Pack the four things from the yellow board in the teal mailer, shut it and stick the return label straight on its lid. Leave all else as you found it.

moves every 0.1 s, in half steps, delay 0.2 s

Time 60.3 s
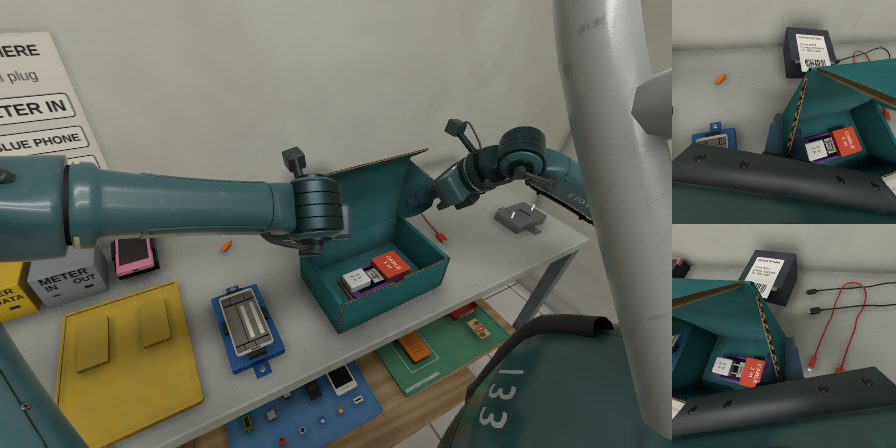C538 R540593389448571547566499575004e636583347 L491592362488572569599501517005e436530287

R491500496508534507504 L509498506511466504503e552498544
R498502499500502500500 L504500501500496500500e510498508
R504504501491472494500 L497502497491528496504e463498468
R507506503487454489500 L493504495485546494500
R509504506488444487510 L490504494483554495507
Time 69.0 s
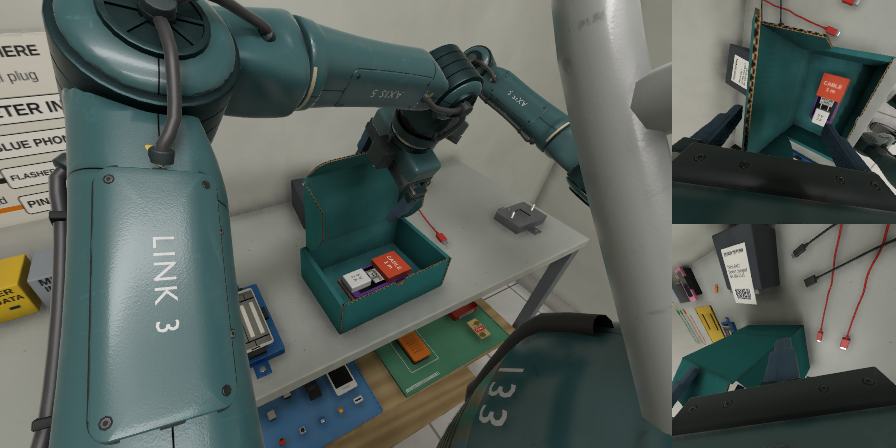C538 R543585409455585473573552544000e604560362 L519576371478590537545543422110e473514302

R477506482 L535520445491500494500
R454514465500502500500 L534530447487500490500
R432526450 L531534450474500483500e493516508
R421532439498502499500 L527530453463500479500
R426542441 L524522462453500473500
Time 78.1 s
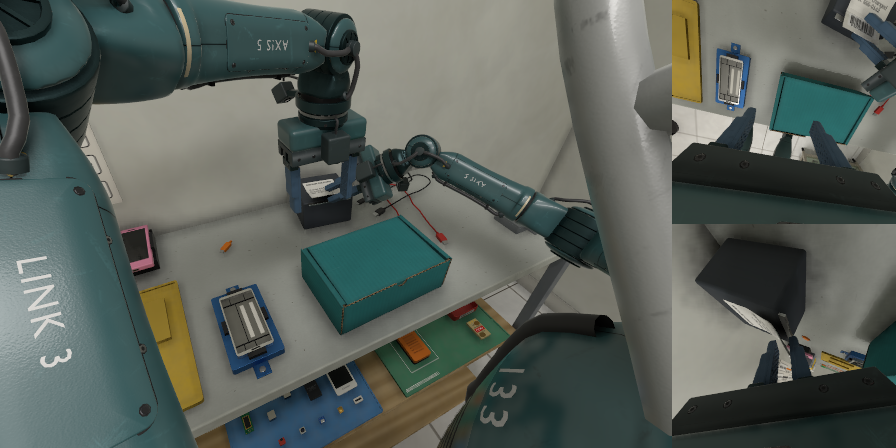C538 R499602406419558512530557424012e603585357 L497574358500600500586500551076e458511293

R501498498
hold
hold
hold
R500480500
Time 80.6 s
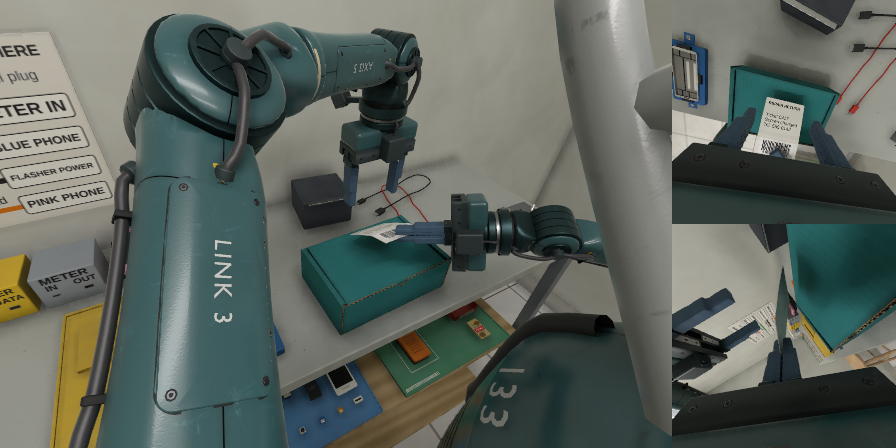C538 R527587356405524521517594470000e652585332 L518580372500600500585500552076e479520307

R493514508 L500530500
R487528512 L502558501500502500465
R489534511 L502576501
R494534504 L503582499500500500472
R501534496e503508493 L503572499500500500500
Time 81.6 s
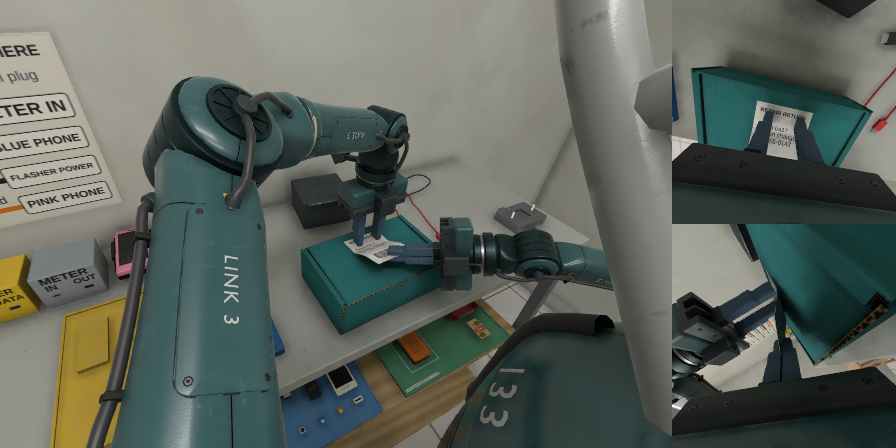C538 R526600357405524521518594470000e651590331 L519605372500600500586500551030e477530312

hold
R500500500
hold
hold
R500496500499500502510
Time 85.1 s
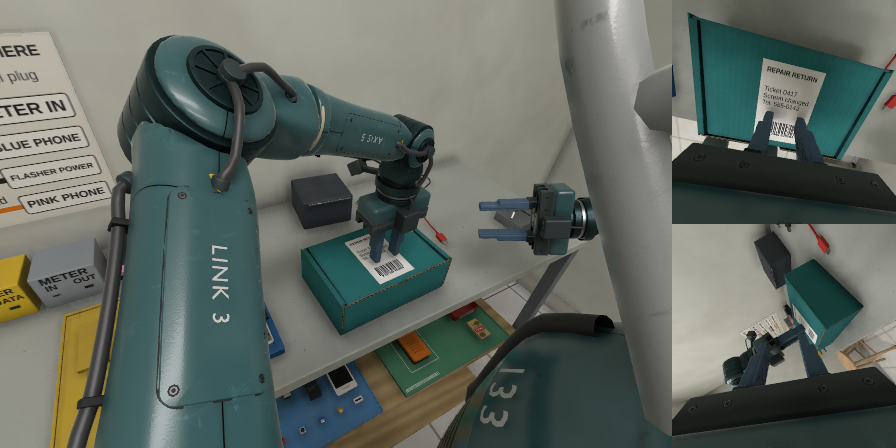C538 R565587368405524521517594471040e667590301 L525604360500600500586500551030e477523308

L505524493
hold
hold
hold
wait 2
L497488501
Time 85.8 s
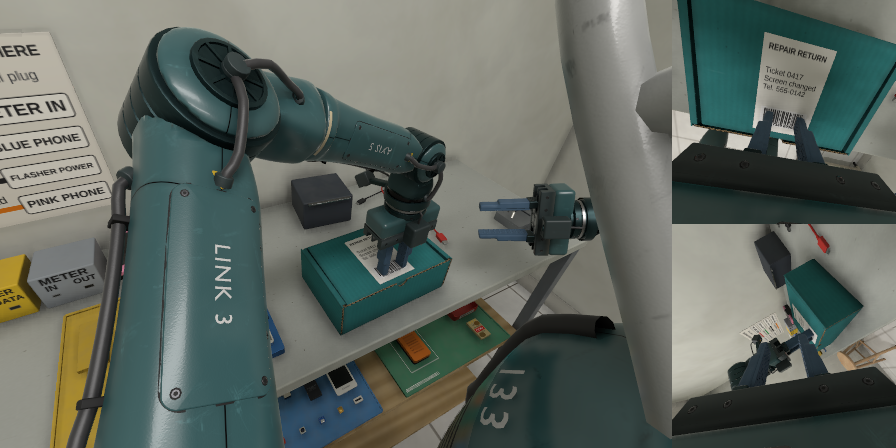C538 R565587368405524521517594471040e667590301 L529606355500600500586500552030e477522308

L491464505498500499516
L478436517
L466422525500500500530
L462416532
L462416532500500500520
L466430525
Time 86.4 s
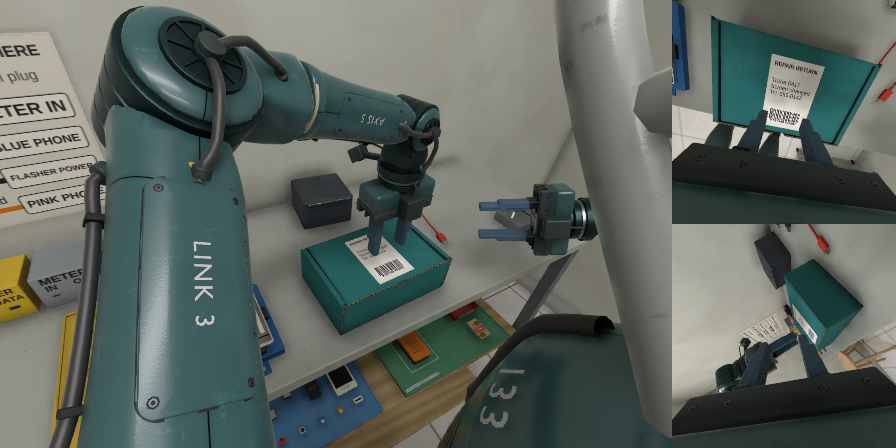C538 R565587368405524521517594471040e667590301 L524594359500600500586500551050e475518305

L476450518
L487474510
L496492505
hold
hold
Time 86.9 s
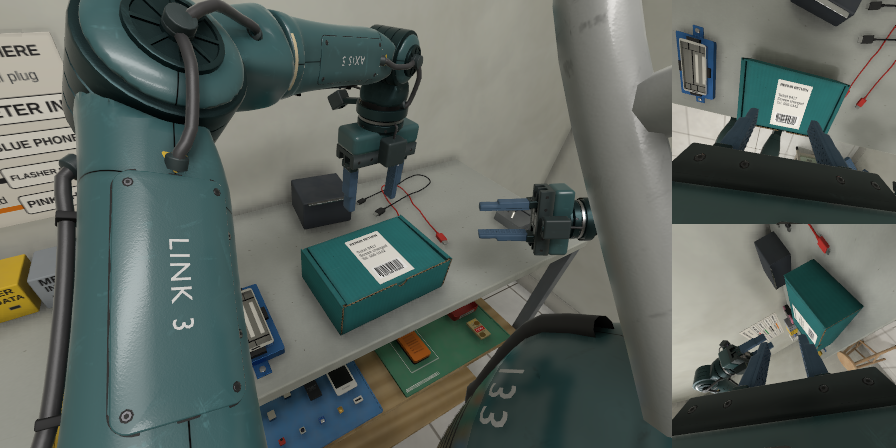C538 R565588368405524521517594471040e667590301 L517578365500600500586500551070e473516303

hold
hold
hold
hold
hold
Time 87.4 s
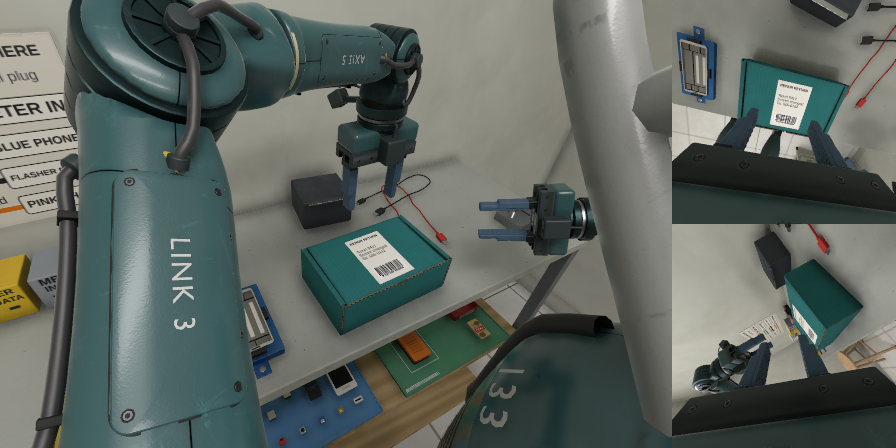C538 R565588368405524521517594471040e667590301 L517578365500600500586500551070e474516303

hold
hold
hold
hold
hold
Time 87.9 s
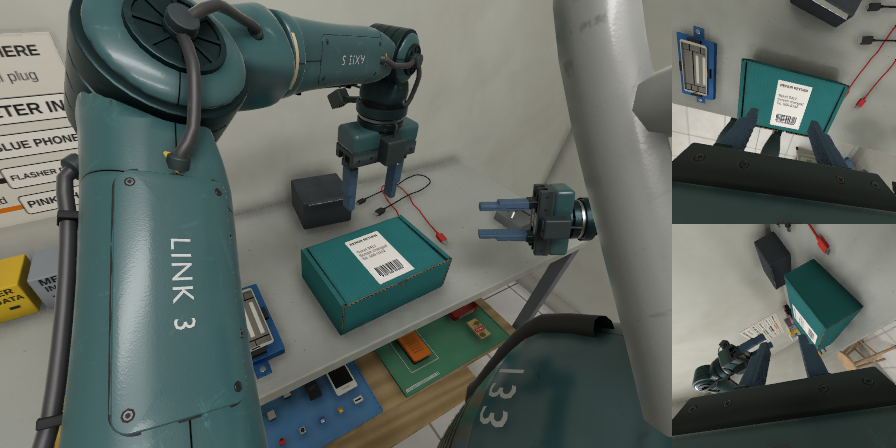C538 R565588368405524521517594471040e667590301 L517578365500600500586500551070e474516303

done
